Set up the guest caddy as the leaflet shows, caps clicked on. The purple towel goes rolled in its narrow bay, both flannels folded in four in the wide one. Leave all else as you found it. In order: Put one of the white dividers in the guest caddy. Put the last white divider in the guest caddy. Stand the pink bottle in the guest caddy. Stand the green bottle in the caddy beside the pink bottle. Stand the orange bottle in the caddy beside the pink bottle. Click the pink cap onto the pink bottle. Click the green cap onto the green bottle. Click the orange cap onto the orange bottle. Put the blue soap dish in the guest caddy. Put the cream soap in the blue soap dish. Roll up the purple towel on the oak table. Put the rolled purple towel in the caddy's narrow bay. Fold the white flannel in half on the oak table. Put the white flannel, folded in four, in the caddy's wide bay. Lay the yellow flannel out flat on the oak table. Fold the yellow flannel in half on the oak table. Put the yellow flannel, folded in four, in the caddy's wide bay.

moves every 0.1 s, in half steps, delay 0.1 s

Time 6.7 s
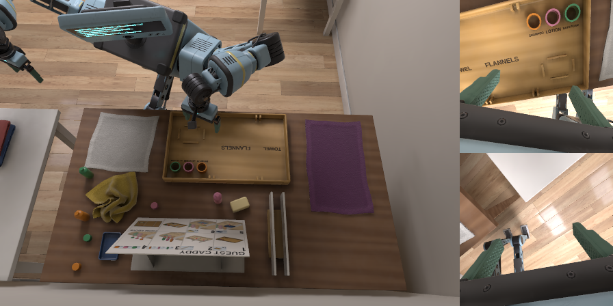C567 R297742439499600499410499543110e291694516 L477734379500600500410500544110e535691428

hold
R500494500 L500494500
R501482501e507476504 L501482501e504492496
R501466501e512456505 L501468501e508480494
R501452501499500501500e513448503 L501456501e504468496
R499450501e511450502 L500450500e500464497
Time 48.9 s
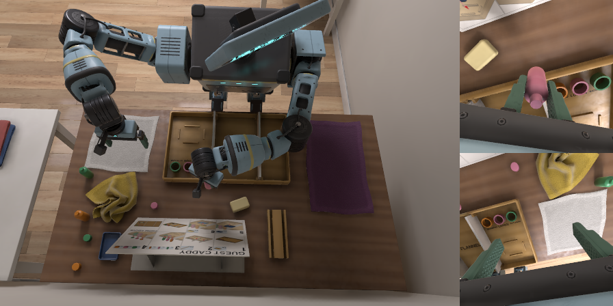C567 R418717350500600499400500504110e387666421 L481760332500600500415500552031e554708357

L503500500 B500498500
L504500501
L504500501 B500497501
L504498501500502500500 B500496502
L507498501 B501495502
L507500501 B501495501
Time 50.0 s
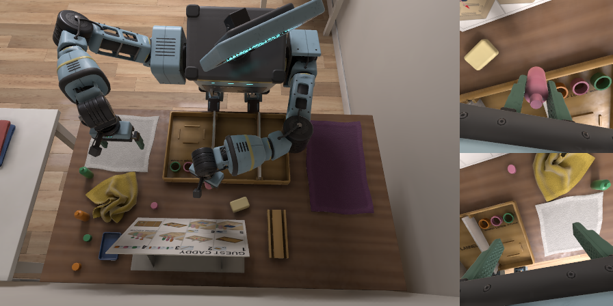C567 R414717349500600499400500503110e382666420 L482760332500600500415500552031e555709356

L516500500 B501490503
L517500502 B501489503
L519498503500502500500 B501489503
L519500503 B501488503
L519500503500502500500 B501488504
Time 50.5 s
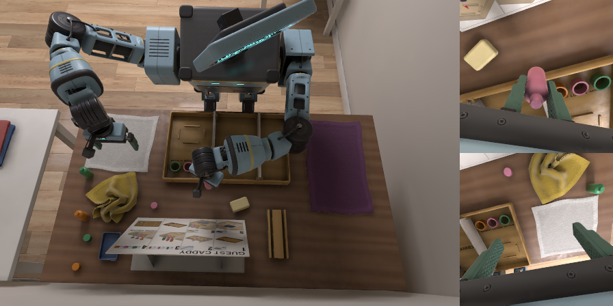C567 R410717348500600499400500502110e377666418 L481760332500600500415500552031e555709355

L519500503 B501487504
L520500502501502499500 B502486504
L521500503e521494500 B502485504
L521500503500502500500e524492500 B501485504
L521498503 B501485504
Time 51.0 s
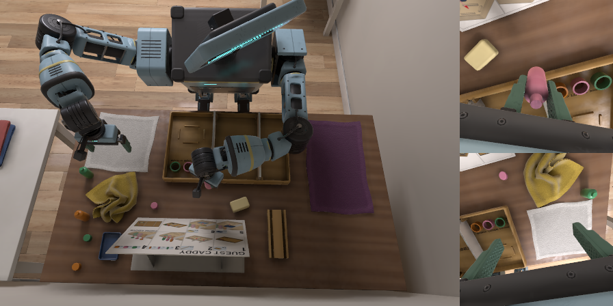C567 R403717345500600499400500501110e369666415 L481760332500600500415500552031e555708355

L524498503500502500500 B501485505
L524500503 B502485505
L524500503500502500500 B502484505
L524500503 B502483505
L526500504500502500500 B501483505
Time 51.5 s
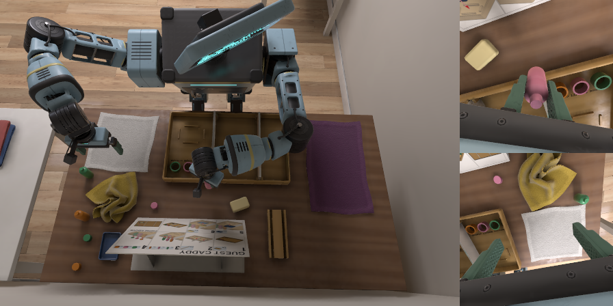C567 R397717343500600499400500499110e361666412 L482760332500600500415500552031e555708356

L526500504 B501483504
L526500504501502499500 B501484504
L526500504 B502483505
L524500503500502500500 B502483505
L526500501 B502483505
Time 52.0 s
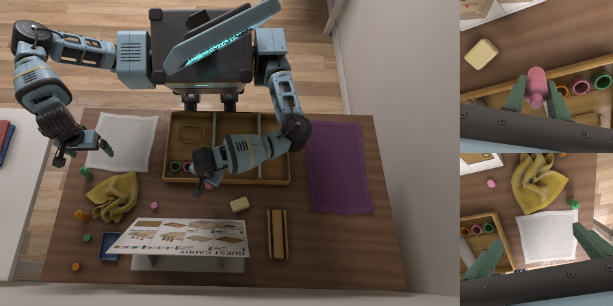C567 R389717340500600499400500497110e352666409 L482760332500600500415500552031e554709357

L524498503500502500500 B502483505
L526498504500504500500 B501483505
L526500504e527492508 B501483505
L526500504e523492507 B502484505
L524500503500502500500 B502484505
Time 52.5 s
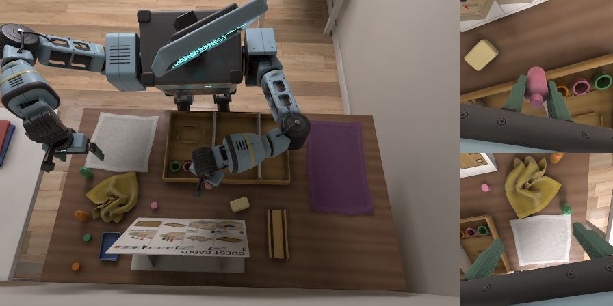C567 R382717338500600499400500495110e344666405 L482759332500600500415500553031e554708360

L524502503 B501484505
L524498503 B501484504
L523498504500502500500 B502484504
L523500504 B502485504
L523502501501502499500 B501486504
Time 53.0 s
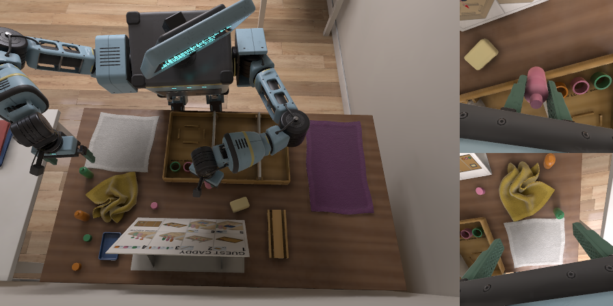C567 R375717335500600499400500493110e336666402 L481759332500600500415500553031e553709362

L521500503 B501486504
L520498504500502500500 B501486504
L519500503 B501487504
L520500502 B501487504
L520500502500502500500 B501488504
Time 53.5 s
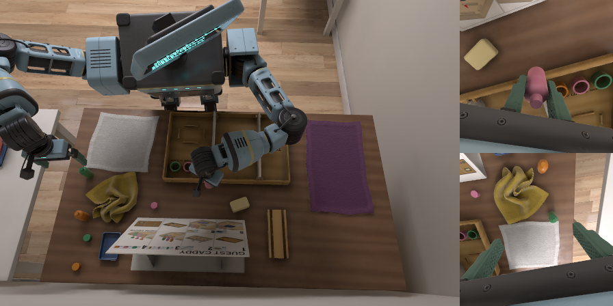C567 R370717332500600499400500492110e329666399 L481760332500600500415500553031e551709365

L517500502 B501489503
L516500503 B501489503
L514498502 B501490503
L513500501500502500500 B501491503
L514500502 B501491502
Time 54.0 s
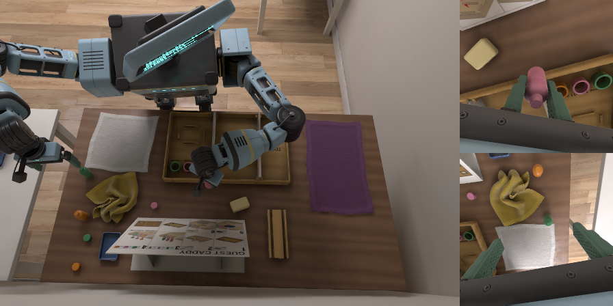C567 R366717330500600499400500490110e325666397 L481759332500600500415500552031e550709366

L514500502 B501492502
L510500501 B501493502
L510500501 B501494502
L509500502 B500495502
L507498501500502500500 B500496501
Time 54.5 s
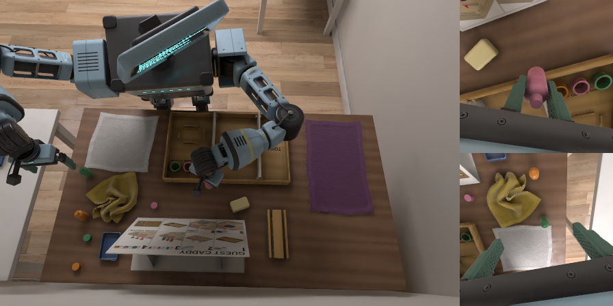C567 R362717329500600499401500490110e321666395 L482760332500600500415500552031e550710368

L504498501 B500496501
L503500500 B500497501
L503500500 B500498501
hold
L501500501
